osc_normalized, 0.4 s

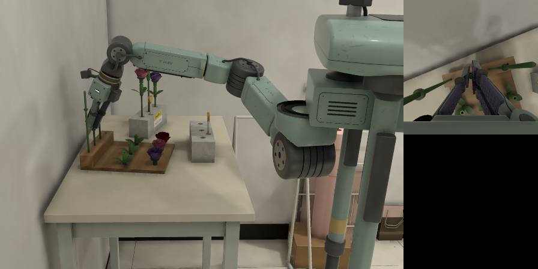R 838 -272 124, 42 -8 -90, -17 -98 0, 4. Base. Camera 306 953 531, 15 -93 -32, -99 -16 2

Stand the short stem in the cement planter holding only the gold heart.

[-0.003, -0.005, 0.293, 0.000, 0.000, 0.000, 0.99, 0.000, 0.000, 0.000]
